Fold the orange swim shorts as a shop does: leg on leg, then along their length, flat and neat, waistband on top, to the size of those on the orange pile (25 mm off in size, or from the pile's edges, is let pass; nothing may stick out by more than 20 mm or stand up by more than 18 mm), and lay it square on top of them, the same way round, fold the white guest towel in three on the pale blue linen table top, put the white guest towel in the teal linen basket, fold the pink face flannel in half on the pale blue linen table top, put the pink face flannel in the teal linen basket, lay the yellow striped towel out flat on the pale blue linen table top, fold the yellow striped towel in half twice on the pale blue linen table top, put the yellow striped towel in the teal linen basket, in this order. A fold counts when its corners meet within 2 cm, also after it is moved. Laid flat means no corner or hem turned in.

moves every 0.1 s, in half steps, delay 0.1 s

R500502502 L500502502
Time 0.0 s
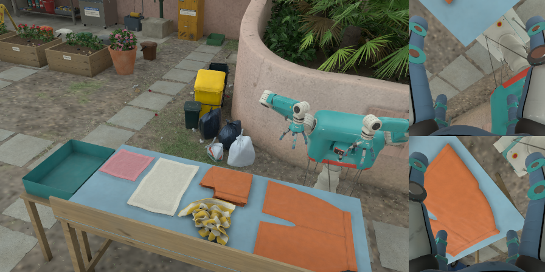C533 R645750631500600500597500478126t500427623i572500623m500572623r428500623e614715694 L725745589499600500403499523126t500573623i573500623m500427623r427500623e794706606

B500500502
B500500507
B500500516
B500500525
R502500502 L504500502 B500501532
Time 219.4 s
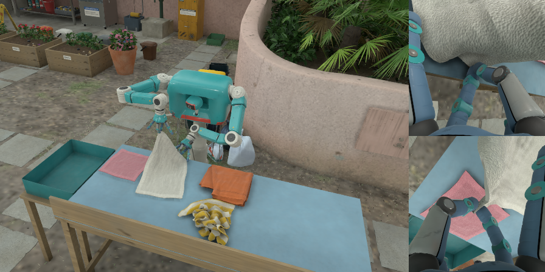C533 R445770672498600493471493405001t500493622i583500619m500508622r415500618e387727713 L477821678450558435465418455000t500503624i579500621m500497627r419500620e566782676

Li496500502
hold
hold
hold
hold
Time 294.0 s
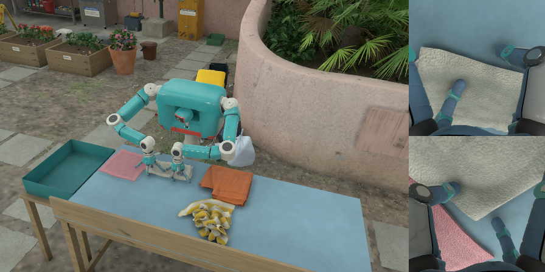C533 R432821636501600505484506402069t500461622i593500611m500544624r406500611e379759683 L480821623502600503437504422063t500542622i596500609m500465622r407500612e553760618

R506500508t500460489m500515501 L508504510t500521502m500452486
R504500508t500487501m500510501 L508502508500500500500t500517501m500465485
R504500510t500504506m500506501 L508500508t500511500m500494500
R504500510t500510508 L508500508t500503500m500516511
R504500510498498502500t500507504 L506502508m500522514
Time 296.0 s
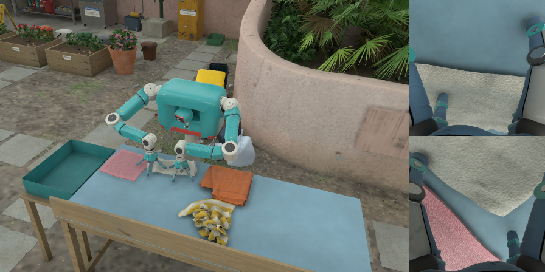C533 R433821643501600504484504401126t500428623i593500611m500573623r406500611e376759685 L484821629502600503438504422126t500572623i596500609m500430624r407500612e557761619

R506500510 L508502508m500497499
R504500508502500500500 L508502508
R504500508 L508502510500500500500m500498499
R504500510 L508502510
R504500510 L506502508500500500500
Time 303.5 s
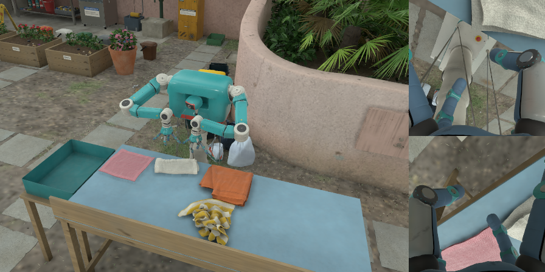C533 R453806695500600499483499401042t500472623i593500612m500527623r407500612e388756721 L504808679498600497446497416042t500528623i596500609m500473623r404500609e575758658

R500504486498490500500t500507498i501500499m500490497r499500499 L503516482494502504500t500501501i501500499m500498501r500500499
R500506486498488500500t500496502i503500497m500507503r497500497 L503516482494502504500m500497501
R500506486496488500500t500496502r498500498 L502514486494502502500i501500499r498500498
R497506484496488500500 L502514488494502504500i501500500r498500498
R497506484498488500500 L504516492494502504500r498500498
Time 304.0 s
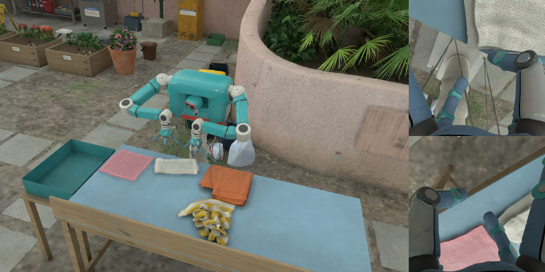C533 R452807692500600497494497400035t500475623i591500613m500523622r405500609e387755721 L504811674495600492445491417038t500526623i596500609m500474623r407500611e577758658

R499506484498488498500 L506518496
R499504484498488498500 L504518498496500502500r498500498
R498504486496488500500 L504518498r498500498
R499506484496486500500 L504518500r498500498
R499506484498486500500 L504520502r498500498
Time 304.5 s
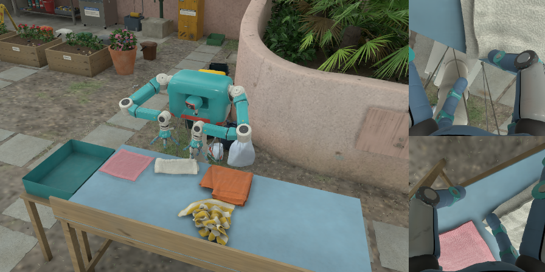C533 R451808687502600494505494400040t500474623i591500613m500526623r404500608e387754721 L504815672493599488445486418039t500526623i596500609m500474623r408500612e579760659

R499506484498488500500 L502520504r498500498
R499506484498488498500 L504520502
R499504484496488498500 L504514502r496500497
R499504484496488500500 L504510502
R499506484498488500500 L506506504
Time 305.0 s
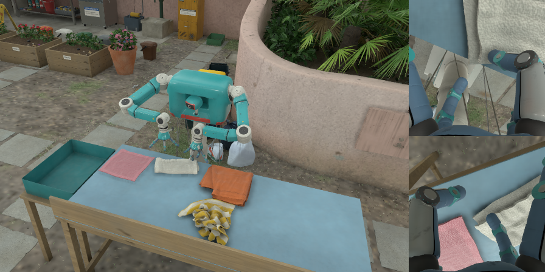C533 R450809683503600492517492402040t500474623i591500613m500526623r404500608e387754721 L505820673493599488445486418039t500526623i596500609m500474623r410500614e579762660

R499506484498486500500 L508504506r497500497
R499504484496486500500 L510504506r497500497
R499504484496488500500 L512504506r497500497
R497506484498488498500 L512502506
R497506484498488498500 L512502508
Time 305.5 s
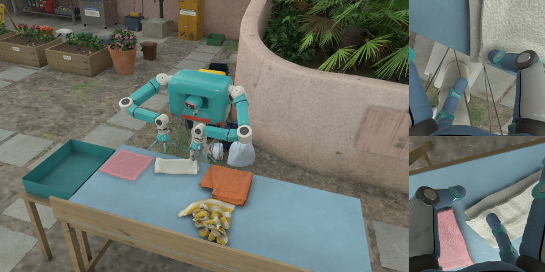C533 R449810678504599490529489405040t500474623i591500613m500526623r404500608e387753720 L506821674492599488445486418040t500527623i596500609m500474623r407500611e581762660

R498506486496488500500 L508502506
R500504486496488500500 L506500502
R499506484498488500500 L502492500
R499506484498486500500 L498484498
R499506484498486500500 L494478498
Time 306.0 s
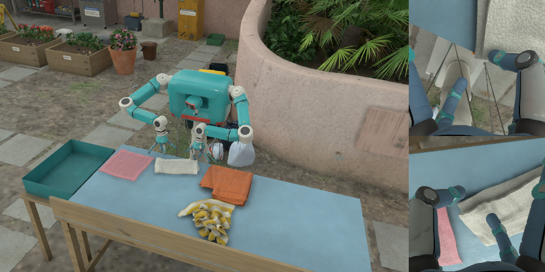C533 R448811674506599488540487409040t500474623i591500613m500526623r404500608e387753720 L508820675493599488445486418040t500527623i596500609m500474623r407500611e582762660

R497506484496488500500 L492476498
R500506486496488498500 L490482496
R500506486498488498500 L490490494500500502500
R500504486498490500500 L488496490498500502500
R500504488498490500500 L486500488
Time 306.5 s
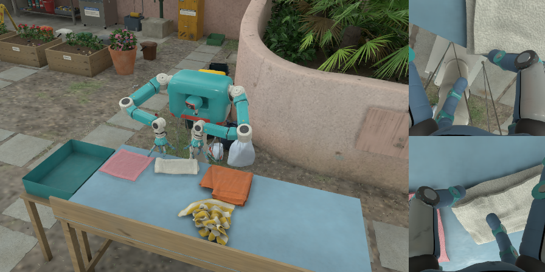C533 R447813670509599487550484415040t500474623i591500613m500526623r404500608e388752719 L505814674492599488445486418040t500527623i596500609m500474623r407500611e580759658

R500504490498492500500 L482502485498500502500
R500504490498494500500 L480504485496500502500
R500502492498494500500 L482504487
R500502494498494500500 L488502490498500502500
L494502494
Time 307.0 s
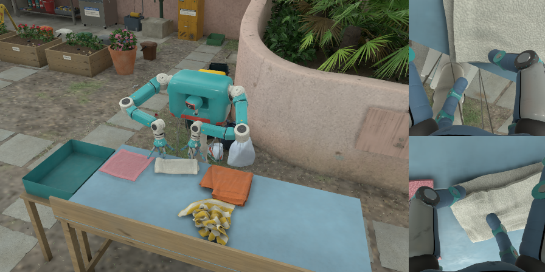C533 R447813667510599486557483419040t500474623i591500613m500526623r404500608e388752719 L500814670491599486445483418040t500527623i596500609m500474623r407500611e575759658

hold
hold
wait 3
R502502498 L502500498
hold
hold
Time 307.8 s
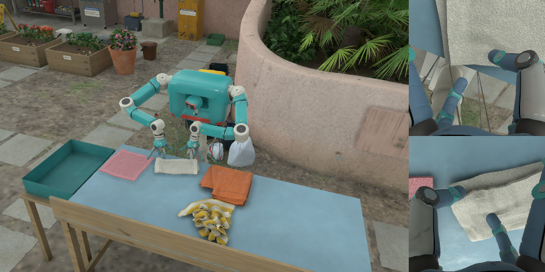C533 R446813666510598486558482420040t500474623i591500613m500526623r404500608e388752719 L499814669490598485445482418040t500527623i596500609m500474623r407500611e575759658

hold
R502504500502500500500t500494500m500506500 L502504500t500506500m500494500
R500508500502500502500 L502508500502500500500
R500510500502500502500 L504512500
R502512500502500502500 L504514502
R502516502504500502500 L504514502502500498500
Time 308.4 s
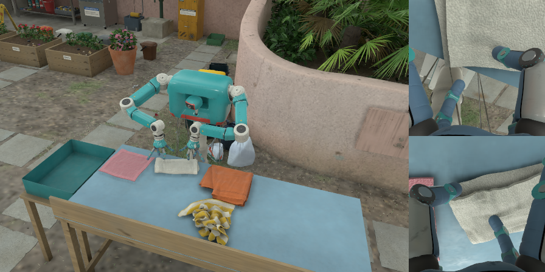C533 R446815666509599487558484420051t500468623i591500613m500532623r404500608e388752719 L499816669490599486445483418051t500532623i596500609m500468623r407500611e575759658

R502516502504500502500 L504514500
R502514500502500502500 L502514500
R500514500502500504500 L502514502502500500500
R500516500504500504500 L504514502
R502514500 L504514500502500498500
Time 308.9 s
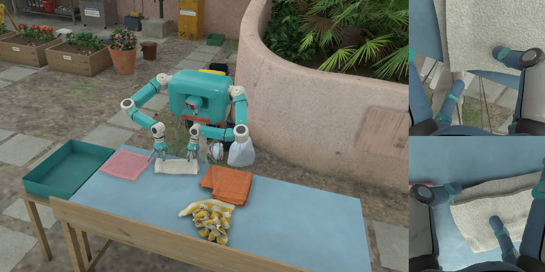C533 R446819666507599490558488420051t500468623i591500613m500532623r404500608e390754718 L499819669492599488445486418052t500533623i596500609m500468623r406500611e575761659

R502514500502500502500 L504514500502500498500
R500514502502500502500 L502514502
R502512502502500502500 L504512500502500500500
R502510500502500502500 L504510500
hold
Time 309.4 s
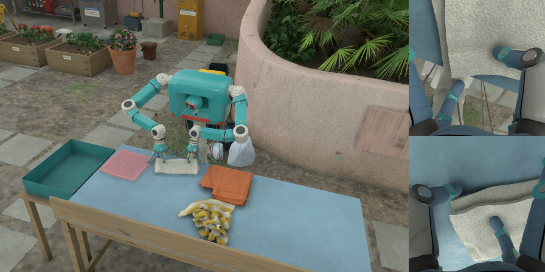C533 R446822666506600492558490419052t500468623i591500613m500533623r404500608e392755717 L499822669493599490444487418052t500533623i596500609m500468623r406500611e575762659

hold
hold
R502504504
R502504508502502502500 L504506502502502498500
R502504512502504502500 L506506504502504498500
R502504514500506500500 L506506506500506500500
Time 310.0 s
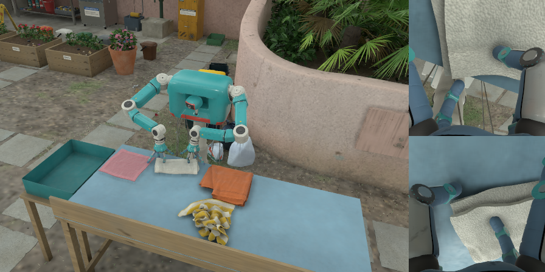C533 R446822667505600493558491419053t500468623i591500613m500534623r404500608e392756717 L499822669493599490444487418052t500533623i596500609m500468623r406500611e575762659

R503504518500506500500 L506506506498506500500
R505504520502506500500 L506508508498506502500t500498500
R505504522502506500500 L506508508498506502500
R505504522500508500500e484494512 L506508508496508504500t500497500
R505504522500508502500m500497500e486496512 L506508508496508504500
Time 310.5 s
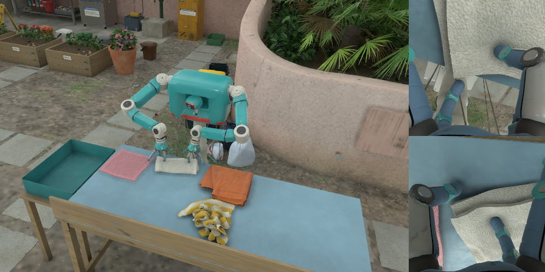C533 R446822672505600492553491416053t500468623i591500613m500534623r404500608e390756719 L500822670490599487440484422053t500535623i596500609m500468623r406500611e576762659

R505504522502506502500e488500512 L508508508496508504500
R507504522502506500500 L508508508496506504500t500497500
R507504522502508500500m500496499 L506508508496506504500t500496499
R505504522502508500500 L506508508496508502500
R505504522502506500500 L506508508496508502500
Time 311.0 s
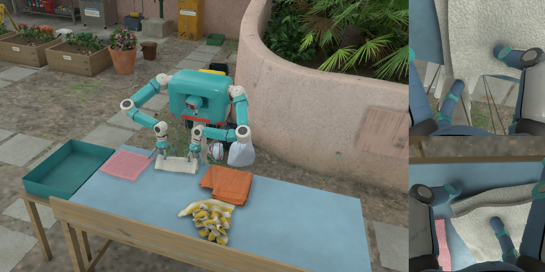C533 R447822677504600492547491412053t500468623i591500613m500534623r404500608e388757721 L501823672485597483435477427052t500534623i596500609m500468623r406500611e579762660

R505504522500506502500 L506508508496508504500
R507504522500506502500 L506510508496506504500
R507504522502508500500m500497500 L506508508496506504500t500497500
R505504522502508500500 L506508508496508504500
R505506522498508498500 L506510506496508504500t500496500
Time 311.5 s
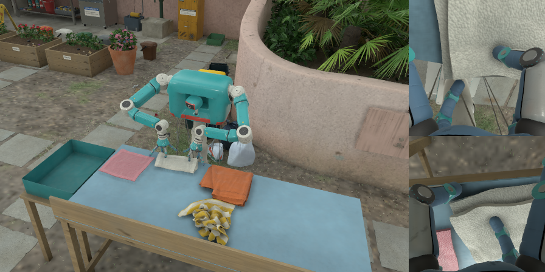C533 R448822682504600492541491409052t500468623i591500613m500533623r404500608e387758723 L501823673479596480432471433052t500533623i596500609m500468623r406500611e581763660

R505506522492506498500 L506508508496508504500
R505508522490506496500m500496500 L506508510496508504500
R507508524488508494500 L506510508496506504500t500496499
R507508524486508494500 L506510506496506504500
R507510522484506495500 L504510506496506504500
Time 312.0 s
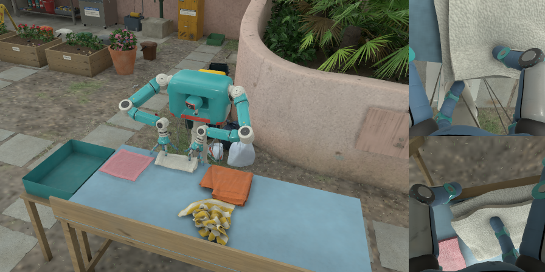C533 R450823687507598482535481408052t500468623i591500613m500533623r404500608e384761728 L502824675473594477429465439052t500533623i596500609m500468623r406500611e583764661

R505510518484506495500 L504510506496506506500
R505510516484506495500m500495499 L506508506498506506500
R504510514484504495500 L506508506498504504500
R504510510484504495500 L504510504496504504500t500497499
R502508506484502495500 L504510502496502504500
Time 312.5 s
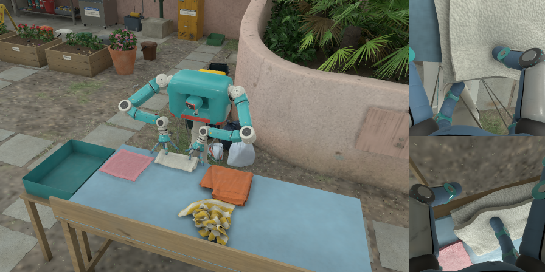C533 R451824691511593466529464411052t500468623i591500613m500533623r404500608e381765736 L502824675467591474429458444051t500532623i596500609m500468623r406500611e586764662

R502508504486500494500 L504508502496500504500
R502508502488500496500m500495499 L504508502496500504500
R502506502490500498500 L504510502498500504500
hold
L502506502500500500500t500497500
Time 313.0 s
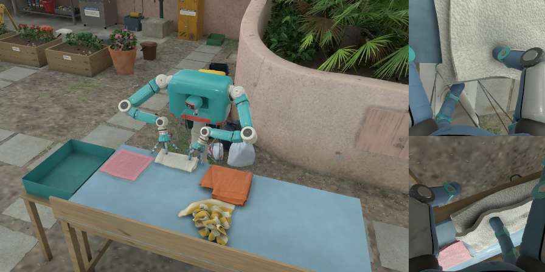C533 R451825691514588455527453416052t500468623i591500613m500533623r404500608e380768743 L502825675463588471431453446052t500533623i596500609m500468623r406500611e588766663

Lt500497500
hold
Rt500504500i505500496m500493499 Lt500499500m500504500
R502502498t500505500m500494500 L502506500t500501500m500505500
R502502494t500505500 L500504498
R504500494t500505500m500494500 L498502496m500505500
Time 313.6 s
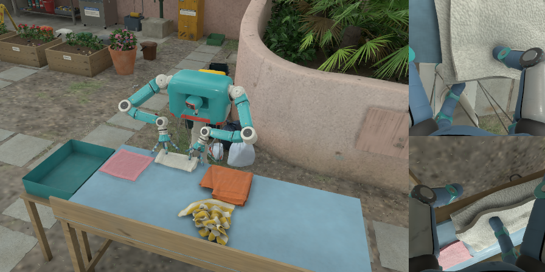C533 R451825691514588455527453416048t500471623i594500611m500532623r404500608e380768743 L502825676463588471431453446049t500533623i596500609m500470623r406500611e588766663

R504500494t500505500m500494500 L496502496m500505500
R504500494t500505500m500494500 L496502496m500505500
R504500492t500505500m500494500 L496500496m500505500
R504500492t500505500m500494500 L496500494m500505500r498500498e486504500
R504500494t500505500m500494500 L498500494m500505500
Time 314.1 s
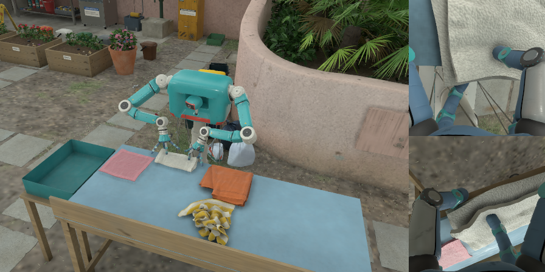C533 R451824690514588455527453416034t500478623i596500609m500526624r404500608e380768742 L501824675463588471430453446042t500533623i596500609m500477623r406500611e587766663

R504500494t500505500m500494500 L498500496m500505500
R504500494t500505500m500493499 L496500496m500505500
R504500494t500505500m500493499 L496500496m500505500
R504500494t500505500m500493499 L498498496m500505500
R504498494t500506499m500493499 L498496496m500505500
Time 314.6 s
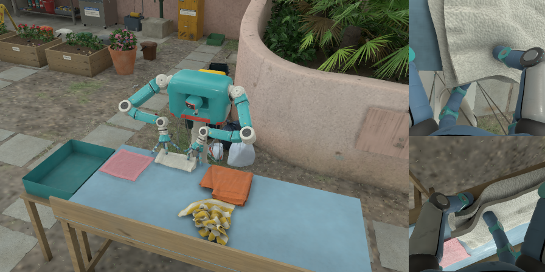C533 R452823688514588455527453416021t500486623i596500609m500520624r404500608e381768741 L499824674463588471430453446036t500533623i596500609m500484623r407500611e587766663

R504496492t500506500m500493499 L498496496m500505500
R504496492t500505500m500493499 L496498496m500502499
R504498494t500505500m500493499 L496496496t500491498i499500501m500513493r498500498
Rt500501499m500492499 Lt500482494i497500503m500526483r501500500
R502500496m500492498 Lt500482494i494500505m500528482r503500502
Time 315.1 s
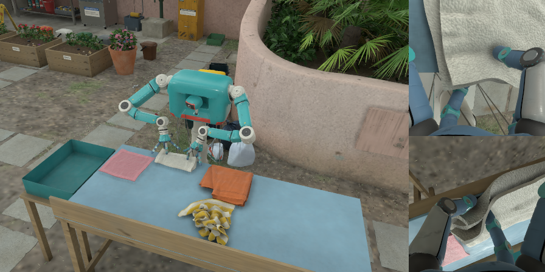C533 R452822687514589456527453416011t500490625i596500609m500515625r404500608e381767739 L498822673463589472430454446032t500531623i596500609m500485624r407500611e586765662

Rm500491498 Lt500490496i494500505m500526484r503500502
Rm500491498 Lt500500501m500519490
Rm500493498 Lt500507504m500513495r498500498
Rt500510495i499500501m500487493r501500501 Li501500499m500512495r495500496
Rt500511495i498500502r503500503 Lt500503502m500514494
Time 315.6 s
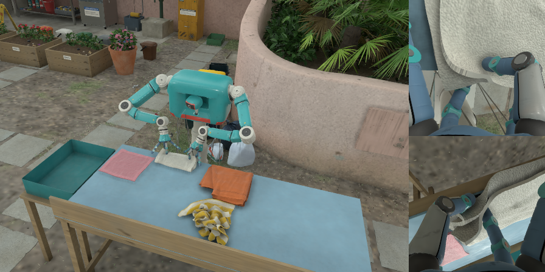C533 R452822687514588455527453416009t500488625i596500609m500510625r404500608e381767739 L499823674464589472430454445016t500518619i590500614m500489624r414500617e586765662

Ri496500503m500487493r504500503 Lt500499500m500516492
R502504500t500511495i495500504m500486492r505500504 Lt500497499i499500500m500518491
Rt500511494i496500503m500484491r505500504 Lt500496499i498500501m500519490
Rt500512493i495500504m500483490r505500504 Lt500496499i497500502m500521489
Rt500513493i495500504m500482489r506500504 Lt500496499i497500502m500522488r497500498
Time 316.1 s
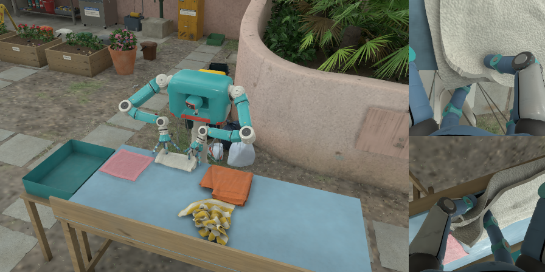C533 R452822687514588455527453416006t500491624i591500613m500510625r409500613e381767739 L499822674464589472430454445017t500519621i589500614m500489625r413500616e586765662

Ri494500504m500480488r506500504 Lt500495498i497500502m500524486
Rt500514492i497500502m500479487r506500504 Lt500495498i497500502m500525485
Rt500515491i498500501m500478486r506500503 Lt500495498m500526484r499500499
Rt500516490i497500502m500477485r505500503 Lt500495498i497500502m500527483
Ri496500502m500476484r505500502 Lt500494497m500528481r501500501
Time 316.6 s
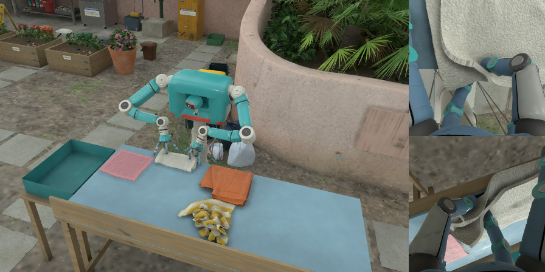C533 R452822687514588455527453416006t500491624i585500617m500510625r418500618e381767739 L499822674464589472430455445011t500515619i586500616m500491625r410500614e586765662

Rt500517490i496500502m500475484r505500502 Lt500493497i497500502m500530480r503500502
R502500500m500475483r504500502 L496496490m500531479
R502498500t500518488i497500502m500473481e488486502 L496492490t500493496i498500501m500533478r502500501
R502496498t500519488i496500502 L494490490t500492495i498500501m500536477r503500502
R502496498i497500501m500472480 L496488490t500491495i497500501m500539476r504500502
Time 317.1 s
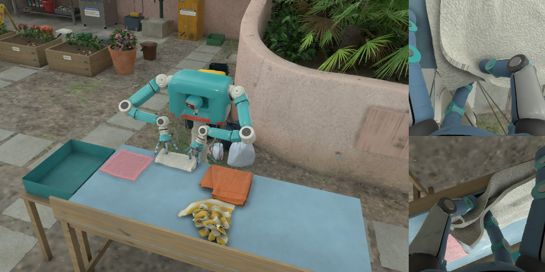C533 R452821687514588455527453416005t500491624i580500620m500510624r424500621e381767739 L499822674464589472430455445007t500512619i582500619m500491626r414500616e586765662

R502496498i499500500 L496488490m500540473
R502496498t500520487i498500500m500471479 L496490490t500491495i498500501m500541471r504500502
R502496498i498500501 L500496496t500490495i498500501m500536474r505500502
R504496500t500520486m500470478 L504496502t500494498i497500502m500528482r506500503
R504496500t500521486m500469477 L504496502t500498500i496500502m500522488r505500503
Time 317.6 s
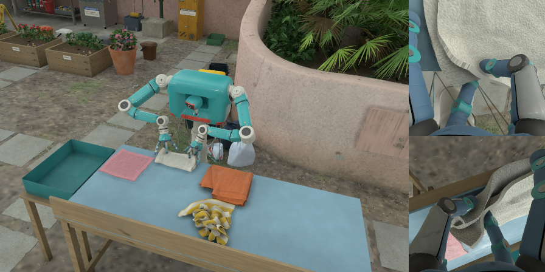C533 R452820686514588455527453416005t500492624i576500621m500510624r424500622e381766738 L498820673463588471430453446003t500513619i579500620m500497627r419500619e585764661

L502496500t500497499
R502500500t500522485m500469476 Lr502500501
Rm500468475
Rt500522484
Rt500523484m500467474
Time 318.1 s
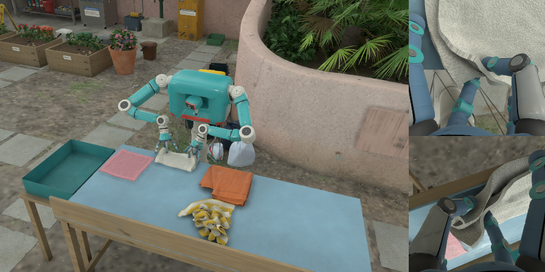C533 R453819686514588455527453416005t500492624i575500622m500510624r424500622e381765737 L498818673463588471430453446004t500516621i575500622m500499626r425500622e585763661

Rm500467473
Rt500523483m500466472
R502498500t500524483 L502500500
R502492500 L502494500
R502484498 L502484498
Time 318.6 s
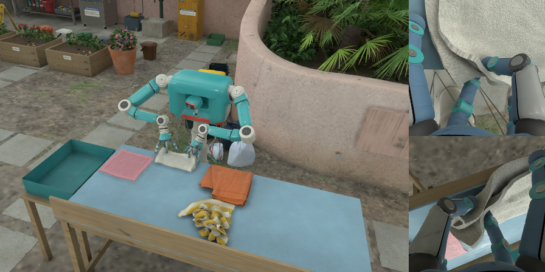C533 R453819686514588455527453416004t500492623i575500622m500510624r424500622e381765737 L498818673463588471430453446004t500516621i575500622m500499626r425500622e585763661

R502478496 L502478496
R500472496 L500474494
R500468494 L500470494
R500466492 L500466492
R500466492 L500464492
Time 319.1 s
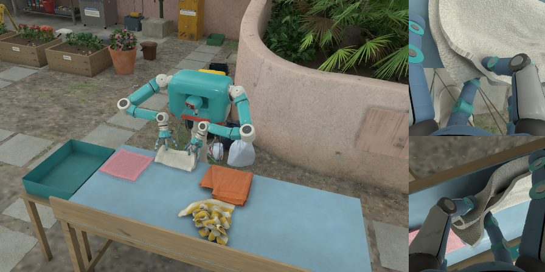C533 R452812685514588455527453416004t500492623i575500622m500510624r424500622e380762735 L498812672463588471430453446004t500516621i575500622m500499626r425500622e585759659

R500466490 L500466490
R500466490 L498466490
R500468488 L498468488
R500468488 L498468488
R498468488 L500468488
